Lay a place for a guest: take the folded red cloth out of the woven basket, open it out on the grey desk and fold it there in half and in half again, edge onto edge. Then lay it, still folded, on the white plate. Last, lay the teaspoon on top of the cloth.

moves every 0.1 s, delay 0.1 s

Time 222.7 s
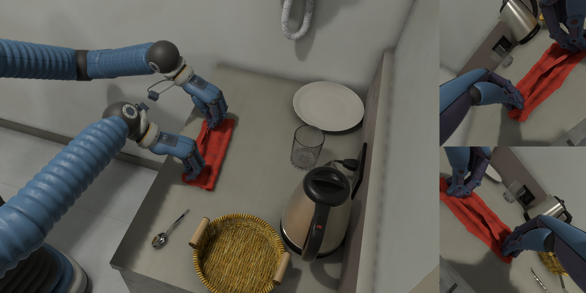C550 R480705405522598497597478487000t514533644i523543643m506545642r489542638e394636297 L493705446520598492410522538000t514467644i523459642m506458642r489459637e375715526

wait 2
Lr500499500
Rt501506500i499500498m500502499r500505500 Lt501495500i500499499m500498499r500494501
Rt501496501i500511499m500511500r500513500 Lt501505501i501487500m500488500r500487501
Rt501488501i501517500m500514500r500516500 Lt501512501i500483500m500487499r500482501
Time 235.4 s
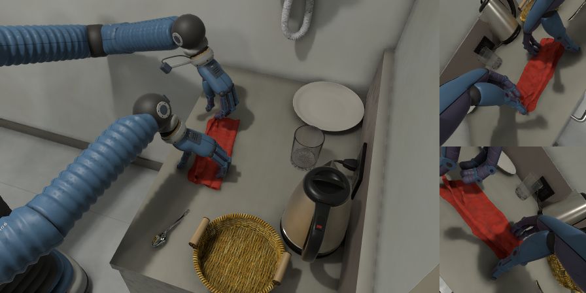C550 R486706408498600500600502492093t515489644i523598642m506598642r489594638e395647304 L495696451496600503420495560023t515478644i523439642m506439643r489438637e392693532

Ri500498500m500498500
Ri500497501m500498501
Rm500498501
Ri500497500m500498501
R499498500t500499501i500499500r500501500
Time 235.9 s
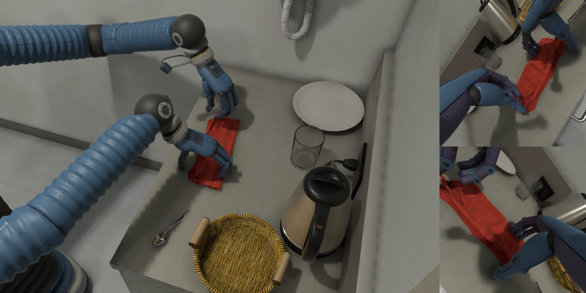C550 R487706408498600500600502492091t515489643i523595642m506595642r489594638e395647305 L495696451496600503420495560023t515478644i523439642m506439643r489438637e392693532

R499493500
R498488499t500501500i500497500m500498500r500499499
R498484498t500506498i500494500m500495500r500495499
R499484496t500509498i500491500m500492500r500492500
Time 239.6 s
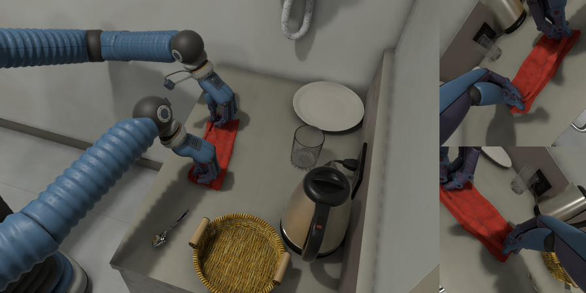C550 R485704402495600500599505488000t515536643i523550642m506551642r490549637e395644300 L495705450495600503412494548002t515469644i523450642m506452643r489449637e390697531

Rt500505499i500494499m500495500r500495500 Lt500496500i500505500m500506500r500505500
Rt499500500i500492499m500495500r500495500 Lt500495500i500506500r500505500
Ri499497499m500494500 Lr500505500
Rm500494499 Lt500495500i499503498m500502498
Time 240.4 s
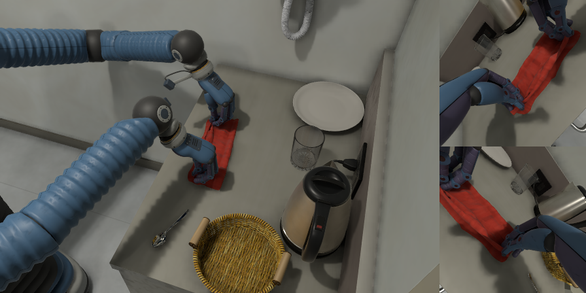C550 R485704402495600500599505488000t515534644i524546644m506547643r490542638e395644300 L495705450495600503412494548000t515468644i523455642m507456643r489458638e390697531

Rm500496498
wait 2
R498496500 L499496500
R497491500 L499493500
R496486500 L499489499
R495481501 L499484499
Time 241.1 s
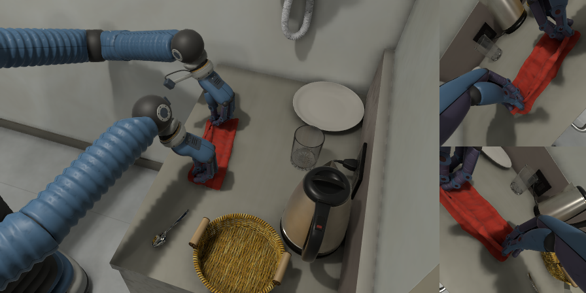C550 R485703403495600500599505488000t515535644i523546644m506547643r490542638e395644300 L495704450495600503412494548000t515468644i524455642m507456643r489458638e390697531

R495481501 L499483499
R495484501 L499486499
R496490500 L499491499
R498494500
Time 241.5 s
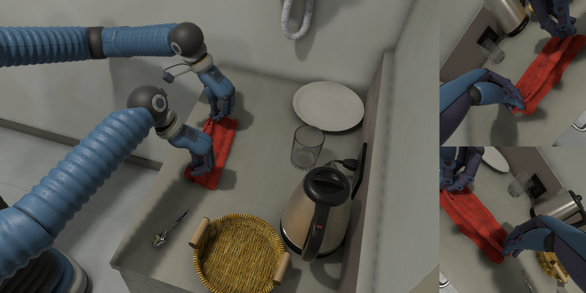C550 R483696403495600501599505488000t515535644i523546644m506547643r490542638e395640300 L496699450495600503412494548000t515468644i524455642m507456643r489458638e392694531

hold
hold
L498498500
R497499500500500499500 L497499500499500499500
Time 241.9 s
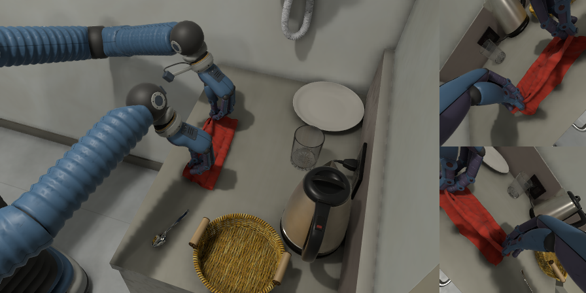C550 R483695403495600500599505488000t515535644i523546644m506547643r490542638e395639300 L496698450495600503412494548000t515468644i524455642m507456643r489458638e392694531

R493501501500500498500 L495500501499500498500
R487505503500500496500 L491502503498500496500
R481508505499500494500 L487505504497500494500
R481511506499500494500 L486509504497500494500
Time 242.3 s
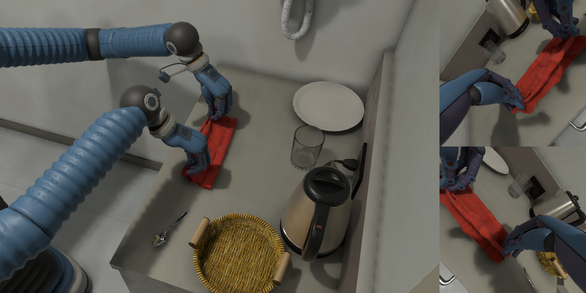C550 R480698404499600500599501488000t515535644i523546644m506547643r490542638e394640298 L493699451499600500412499548000t515468644i524455642m507456643r489458638e389696532

R484513505 L488510504
R488514503500500499500 L491509503
R492511502 L494506501
R495505500 L496503500
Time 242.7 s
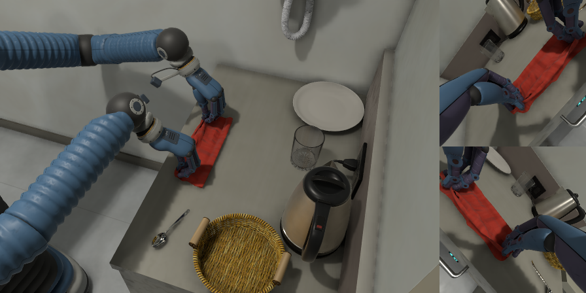C550 R474704406503600500599497488000t515535644i523546644m506547643r490542638e394642296 L489704452503600498412504548000t515468644i524455642m507456643r489458638e380703532

R497501500
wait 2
L499498500
Rt501511499i498493496m500497498r500501500 Lt500489499i498505497m499504497r500498500
Rt501502500i499501498m500503499r500508500 Lt500497500i499498499m499496498r500492500
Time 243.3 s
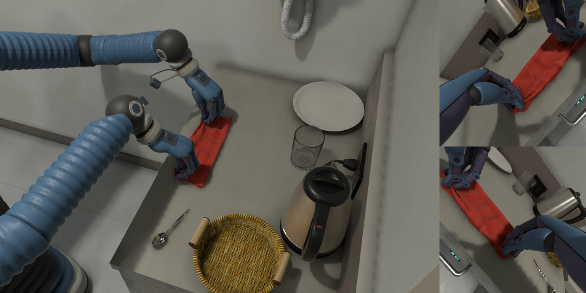C550 R474705406503600500599497488000t515535644i523546644m506547643r490542638e394643296 L489705452503600499412504548000t515468644i524455642m507456643r489458638e379704532

Rt500493501i500509499m500510500r500513500 Lt500505501i500490500m500488499r500484501
Rt500489501i500511499m500511500r500509499 Lt500509501i500488500m500487500r500489499
Rt500489501i500510500m500508500r500510500 Lt500509500i500490500r500491500
Rt500495500i500505500 Lm500496500
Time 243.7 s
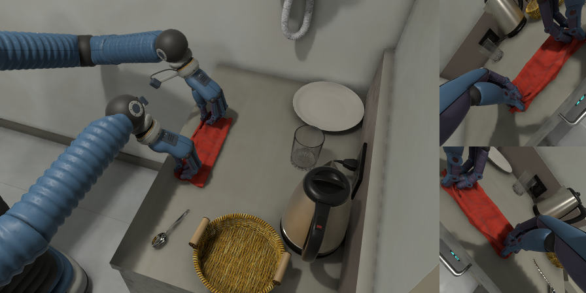C550 R474705406503600500599497488011t515529644i523555642m506556642r490553637e394643296 L489705452503600499412504548011t515472645i523445642m506445642r489445638e379704532

Ri500501500 Li500499500
Rr500501500
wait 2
R499495500 L499495499500501500500
R499490500 L499490499500502501500
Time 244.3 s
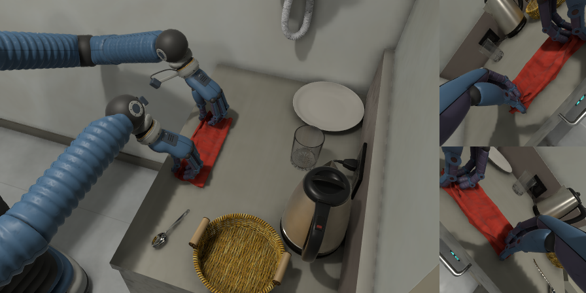C550 R474705406503600500599497488020t515524644i523559642m506559642r489560637e394643296 L489705452503600499412504548019t515475644i523441642m506441642r489441638e379704532

R497482496 L499484497501505502500t500502500i500499500m500499500r500499500
R495474491500499500500 L499478493502509502500
R490475480500498501500 L498478488502512502500r500499500
R485484467500497502500 L497484484501515501500
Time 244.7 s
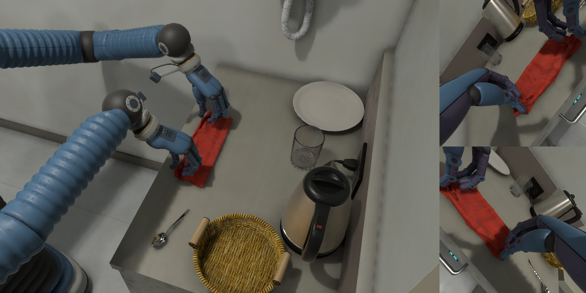C550 R473699404503600500599497489020t515524644i523559642m506559642r489560637e393639294 L489700451501600500416501555021t515476644i523440642m506440642r489440638e384699533

R481492457500496503500 L495492481500517500500
R480494454501496503500 L494496478500518500500
R480494454501496503500 L494497477501518500500
R479494455500496503500 L494498477501517500500
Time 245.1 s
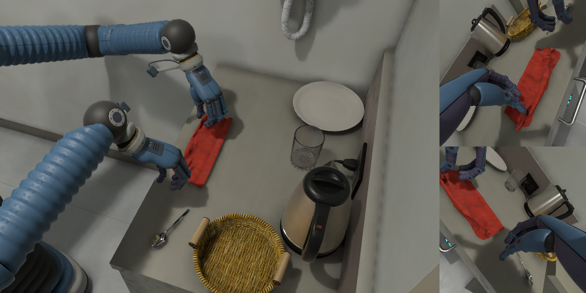C550 R466694388500600500600500494020t515524644i523559642m506559642r489560637e388636276 L487696443500600501432499573021t515477644i523440642m506440642r489439638e390694533

R480494457500496503500 L494498477500517501500
R482494460500496503500 L494498477500517501500
R486495468500497502500 L494498477500517500500
R490496479500498502500 L493498477501518500500
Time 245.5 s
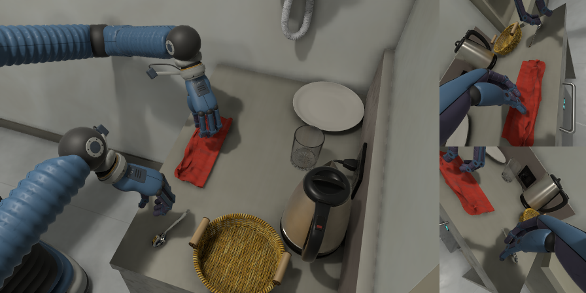C550 R458693370496600500600504500020t515524644i523559642m506559642r489560637e378635258 L485696433500600502453498588021t515477644i523440642m506440642r489439638e396692530

R494497489 L494498477501518500500
L494498477500517501500
L494498477500517501500
R499498500 L493497477501517500500
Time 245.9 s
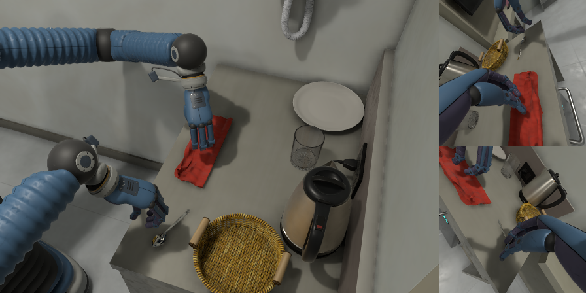C550 R456692363495600500600505502020t515524644i523559642m506559642r489560637e375634253 L483696423500600504477497597021t515477644i523440642m506440642r489439638e403692523

L493497477501518500500
L493498477500518500500
L494498477500517500500
L494498476501517500500
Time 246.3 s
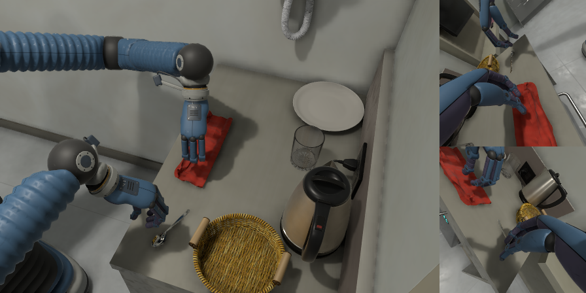C550 R456692363495600500600505502020t515524644i523559642m506559642r489560637e375634253 L481696413501600504504496600021t515477644i523440642m506440642r489439638e411694515

L494497479501515501500
L495498483500512501500
L496498490500508500500
hold
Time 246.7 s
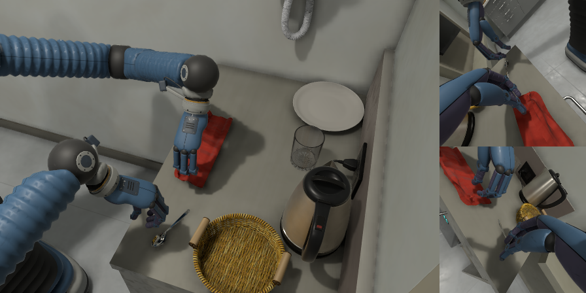C550 R456692364495600500600505502020t515524644i523559642m506559642r489560637e375634253 L479696405501600505526495597021t515477644i523440642m506440642r489439638e417695506

hold
L499498500
hold
L499498499e500507493
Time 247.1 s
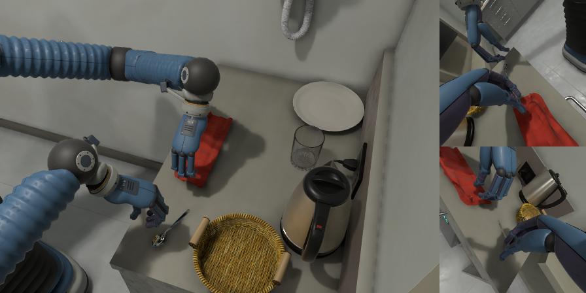C550 R456692364495600500600505502020t515524644i523559642m506559642r489560637e375634253 L479696404502600505528495596021t515477644i523440642m506440642r489439638e418696505

Le499516486
Le498522480
Le498522480
hold
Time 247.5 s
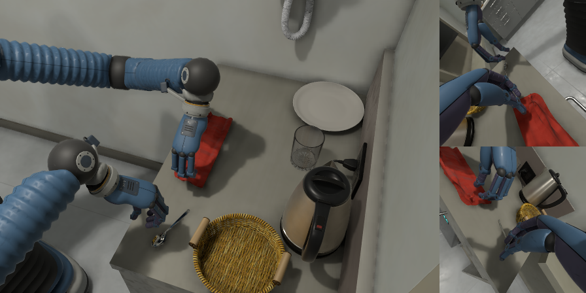C550 R456692364495600500600505502020t515524644i523559642m506559642r489560637e375634253 L479696403502600505528495596021t515477644i523440642m506440642r489439638e417701500

hold
hold
hold
hold
L498502497
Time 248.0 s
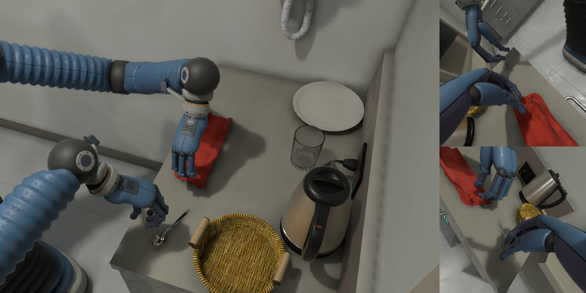C550 R456692364495600500600505502020t515524644i523559642m506559642r489560637e375634253 L479696404502600505528495596021t515477644i523440642m506440642r489439638e417704498

L497507495e498498504
L497514495e497494511
L498518496e495497509
L498517497
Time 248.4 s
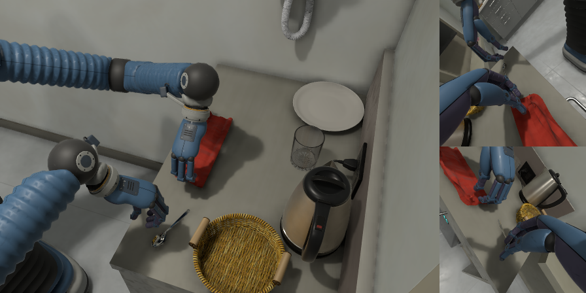C550 R456692364495600500600505502020t515524644i523559642m506559642r489560637e375634253 L479699402502600505528495596021t515477644i523440642m506440642r489439638e416702500

L499511499
L498507500
L498504500
L499501499
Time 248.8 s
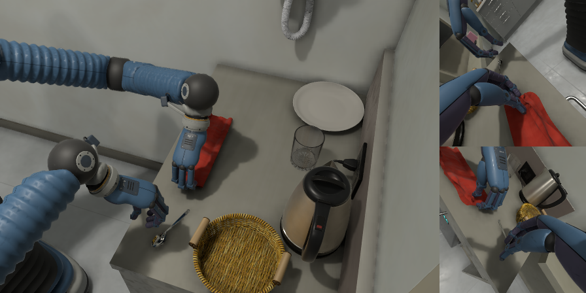C550 R456692364495600500600505502020t515524644i523559642m506559642r489560637e375634253 L478706402501600505528495596021t515477644i523440642m506440642r489439638e414704501

hold
hold
hold
L499500500t499500500
L499499500t499498500i500502500m500502500r500502500
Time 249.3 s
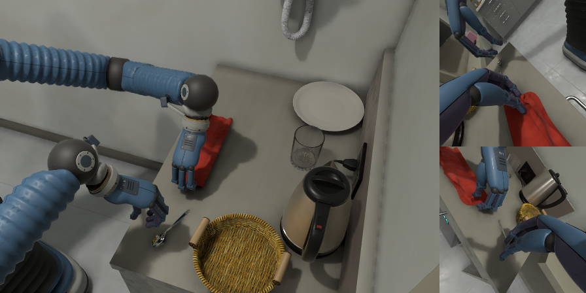C550 R456692364495600500600505502020t515524644i523559642m506559642r489560637e375634253 L478706401502600505528494596022t515477644i523440642m506440642r489439638e414704501

Lt500495500i500505500m500505500r500506500
Lm500505500
Lt500495500i500505500m500505500r500506500
Lt500495500i500505500m500505500r500506500
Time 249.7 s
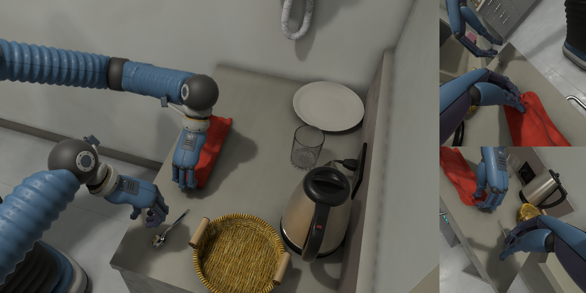C550 R456692364495600500600505502020t515524644i523559642m506559642r489560637e375634253 L479706402502600505528494596015t515475644i523445642m506445642r489445638e414704501

Lt500495500i500505500m500505500r500506500
Lt500495500i500505500m500505500r500506499
Lt500495500i500505500m500505500r500506499
Lt500495500i500506500m500505500r500506500
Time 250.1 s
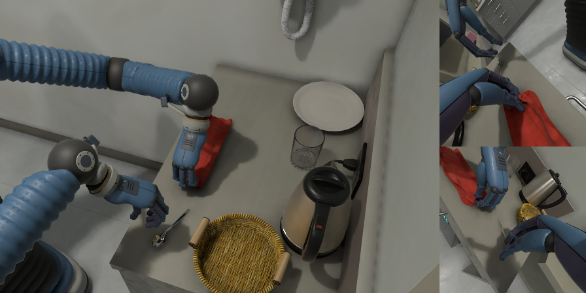C550 R456692364495600500600505502020t515524644i523559642m506559642r489560637e375634253 L479706402502600505528495596005t514471644i523451642m506451642r489453637e414704501

Lt500495500i500506500m500506500
Li500505500m500505500
Lt501495499
Lt501498500i499503499
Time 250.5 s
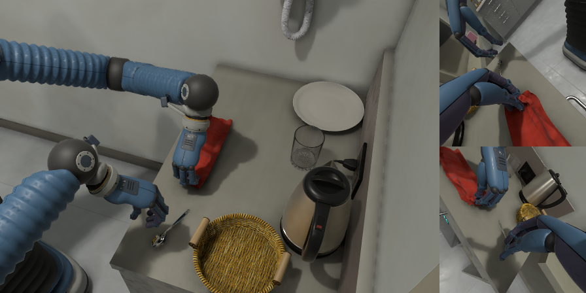C550 R456692364495600500600505502020t515524644i523559642m506559642r489560637e375634253 L479706401502600505528495596000t514469644i524457643m506457643r489458638e414704501

Lt501493500i498505498m500503498
Lt501489500i497507497m499504498
Lt501487499i497507496m499504497
Li498507496
hold
Lm500503499
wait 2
L499497500
L499493502
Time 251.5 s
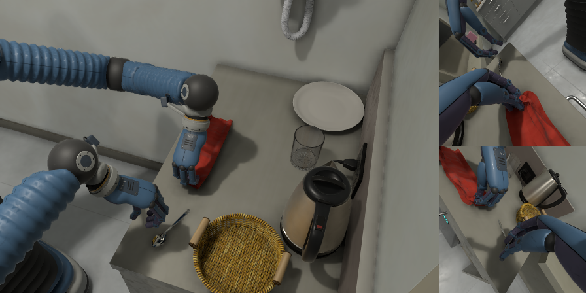C550 R456692364495600500600505502020t515524644i523559642m506559642r489560637e375634253 L479706402502600505528495596000t514468644i524457643m506459642r489458638e414704501

L500487504
L501480506
L501479506
L500483504
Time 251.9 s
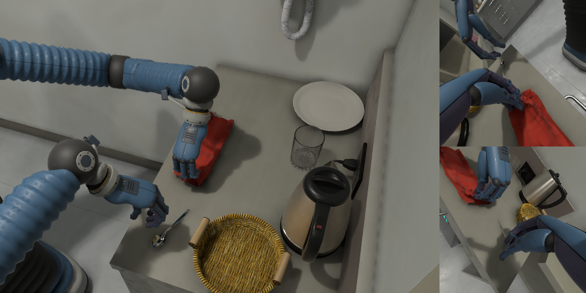C550 R456692364495600500600505502020t515524644i523559642m506559642r489560637e375634253 L479701404502600505528495596000t514468644i524457643m506458642r489458638e415702502

L500489502
hold
hold
hold
L496503498
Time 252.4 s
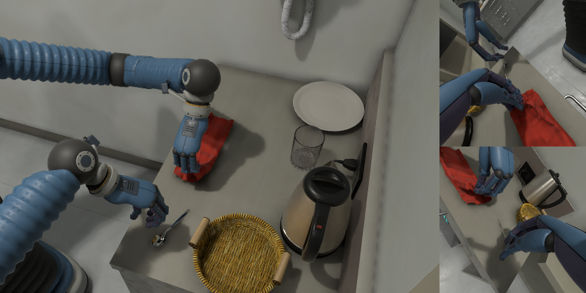C550 R456692364495600500600505502020t515524644i523559642m506559642r489560637e375634253 L480698404502600505528495596000t514468644i524457643m506458642r489458638e417700502

L493508496
L492511494
L492512494
L493512495
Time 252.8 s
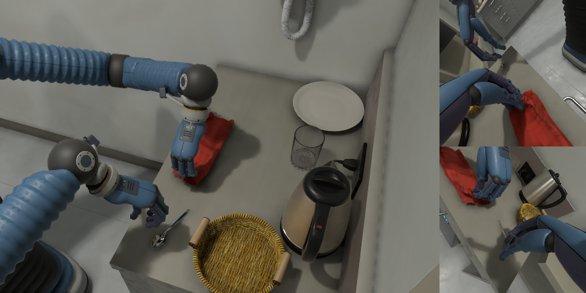C550 R456692364495600500600505502020t515524644i523559642m506559642r489560637e375634253 L478701403502600505528495596000t514468644i524457643m506458642r489458638e415701502

L496509497
L498504498
hold
hold
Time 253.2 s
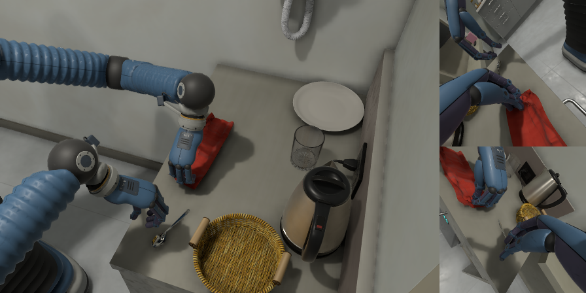C550 R456692364495600500600505502020t515524644i523559642m506559642r489560637e375634253 L476706402502600505528495596000t514468644i524457643m506458642r489458638e414703503

hold
Lt502491499i498505497m500501498r500498500
Lt501499501i499495499m500492500r500490501
Lt501509501i500484500m500487499r500484501
Lt501514501i500483500m500482501r500482500
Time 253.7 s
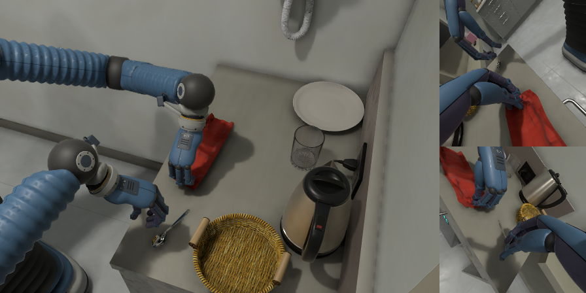C550 R456692364495600500600505502020t515524644i523559642m506559642r489560637e375634253 L476706402502600505528495596000t514467644i524453642m506453642r489451638e414703503

Li499487500m500486501r500490499
Lr500495499
hold
hold
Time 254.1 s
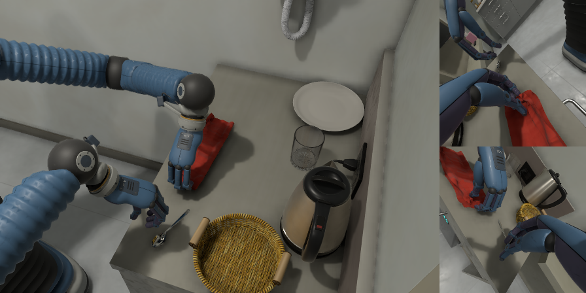C550 R456692364495600500600505502020t515524644i523559642m506559642r489560637e375634253 L476706402502600505528495596028t515480645i523437642m506437643r489437637e414703503

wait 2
L500493501
L502489503
L504489505
L505492506
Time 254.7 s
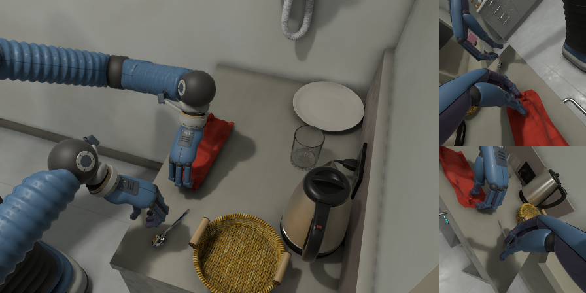C550 R456692364495600500600505502020t515524644i523559642m506559642r489560637e375634253 L477703403502600505528495596028t515480645i523437642m506437643r489437637e414703503

L503494504
L501496502
hold
hold
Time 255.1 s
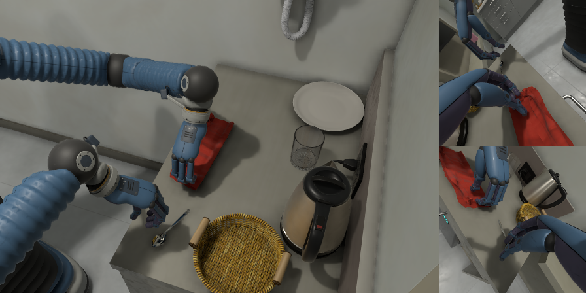C550 R456692364495600500600505502020t515524644i523559642m506559642r489560637e375634253 L479702404502600505528495596028t515480645i523437642m506437643r489437637e415701503

L499502499
L499506499
L499507499
L499505499
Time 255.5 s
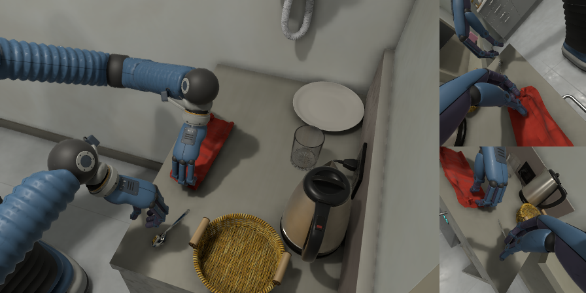C550 R456692364495600500600505502020t515524644i523559642m506559642r489560637e375634253 L479704404501600505528495596028t515480645i523437642m506437643r489437637e414702503

L499504499
L499503500
hold
hold
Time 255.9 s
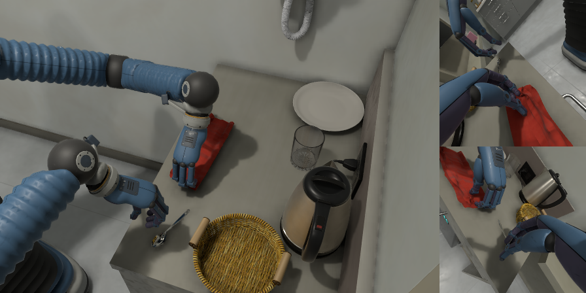C550 R456692364495600500600505502020t515524644i523559642m506559642r489560637e375634253 L479706404502600505528495596028t515480645i523437642m506437642r489437637e414703503

Li501500500
Lm500500499
hold
L498501499
Lt500499499i500501500m500501500r500502500
L499502500t500495500i500504501m500504501r500505500
hold
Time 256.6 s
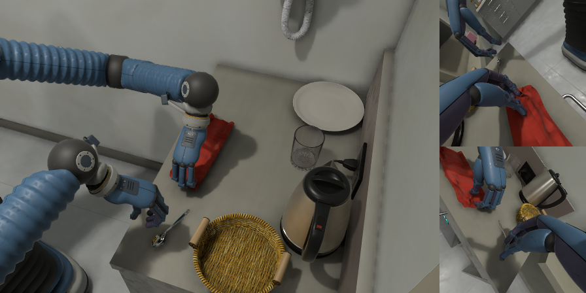C550 R456692364495600500600505502020t515524644i523559642m506559642r489560637e375634253 L479706404502600505528495596028t514481644i523438642m506437641r489437637e413703503

Lt500495500i500505500m500505500r500505500
Lt500495500i500505500m500505500r500505500
Lt500495500i500505500m500505500r500505500
Lt500495500i500505500m500505500r500505500
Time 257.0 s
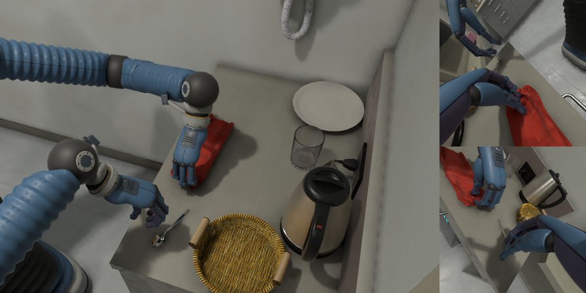C550 R456692364495600500600505502020t515524644i523559642m506559642r489560637e375634253 L479706404502600505528495596018t514477644i523445642m506443642r489444637e413703503

Lt501495500i500505500m500505500r500505500
Lt501495500i500505500m500505500r500505500
Lt501495500i500505500m500505500r500505500
Lt501495500i500505500m500505500r500505500
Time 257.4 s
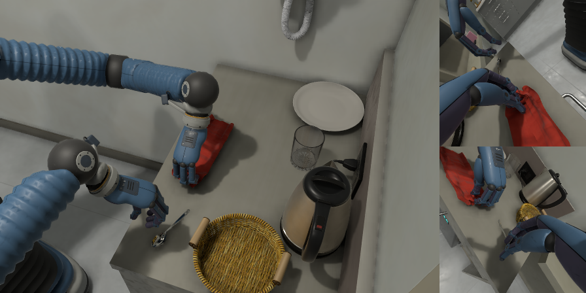C550 R456692364495600500600505502020t515524644i523559642m506559642r489560637e375634253 L479706404502600505528494596008t514474644i523452642m506450642r489451637e414703503

Lt501500500i500505500m500505500r500505500
Li499505500m500506500r500504500
Lt501496500i499502499m500501499
Lt501491500i499503498m500501498
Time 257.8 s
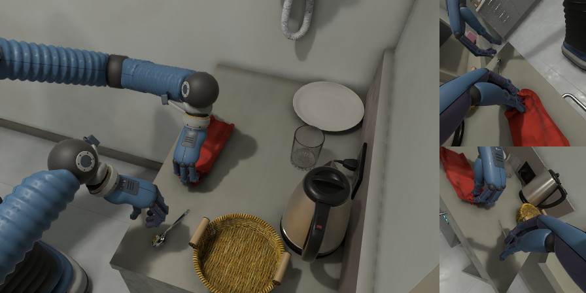C550 R456692364495600500600505502020t515524644i523559642m506559642r489560637e375634253 L479706404502600505528494596002t514474644i523457643m506456643r489457638e414703503

Lt501486500i498505497m500502498
hold
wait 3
L499499500
L499495501
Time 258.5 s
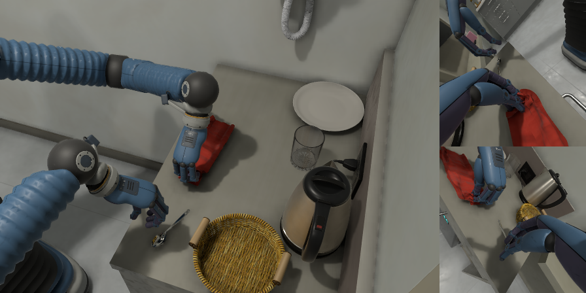C550 R456692364495600500600505502020t515524644i523559642m506559642r489560637e375634253 L479706404502600505528494596000t514472644i522458642m506457641r489458638e414703503

L500488503
L501478506
L501476506
L500481505
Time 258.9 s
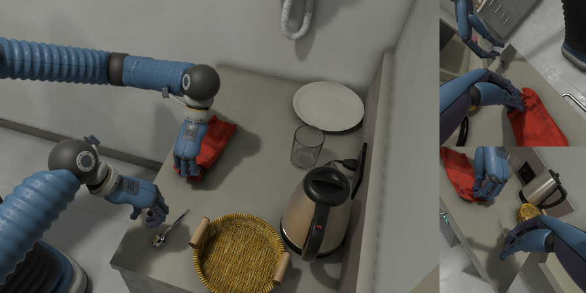C550 R456692364495600500600505502020t515524644i523559642m506559642r489560637e375634253 L479700406502600505528495596000t514471645i523457642m506457642r489458638e415701504

L500489502
hold
L499498500
hold
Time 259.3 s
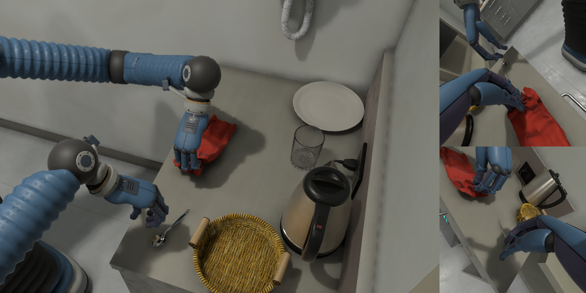C550 R456692364495600500600505502020t515524644i523559642m506559642r489560637e375634253 L480697407502600505528495596000t514471645i523457642m506457642r489458638e416699504

hold
hold
L499496499499500500500
L499491500496500501500
L500486501492500503500
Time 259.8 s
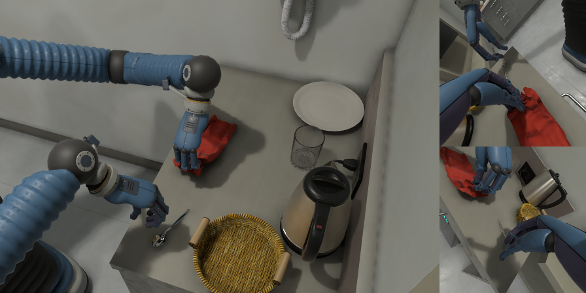C550 R456692364495600500600505502020t515524644i523559642m506559642r489560637e375634253 L480696407501600504528496596000t514471645i523457642m506457642r489458638e416699504

L501481503488500504500
L501479504485500504500
L502481507484500505500
L504484512485500505500
